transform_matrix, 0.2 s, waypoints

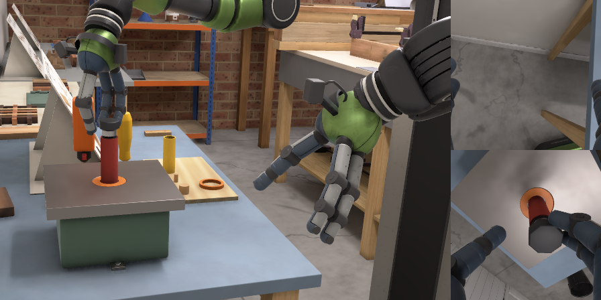R 687 -179 230, 0 -1 -100, -81 -58 0, 47, tips 0 -29 145, 12 30 147, -12 42 147. L 647 241 221, 59 -17 -79, -27 -96 0, 126, tips 0 75 145, 12 -74 147, -12 -74 147. Base. Camera 1110 685 466, -60 -75 -28, -79 62 5
right matrix: 0.583 -0.812 0.003 0.687 -0.812 -0.583 -0.008 -0.179 0.009 0.002 -1.000 0.230; gripper: 0.047; thumb: 0.000 -0.029 0.145; index: 0.012 0.030 0.147; middle: -0.012 0.042 0.147
left matrix: 0.764 -0.269 0.586 0.647 -0.211 -0.963 -0.167 0.241 0.609 0.004 -0.793 0.221; gripper: 0.126; thumb: 0.000 0.075 0.145; index: 0.012 -0.074 0.147; middle: -0.012 -0.074 0.147
base: 0.000 0.000 0.000

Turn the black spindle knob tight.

right matrix: 0.578 -0.816 0.004 0.661 -0.816 -0.578 0.000 -0.156 0.003 -0.003 -1.000 0.230; gripper: 0.038; index: 0.012 0.027 0.146; middle: -0.012 0.023 0.146
left matrix: 0.764 -0.270 0.587 0.647 -0.211 -0.963 -0.168 0.242 0.610 0.005 -0.792 0.221
base: 0.000 0.000 0.001
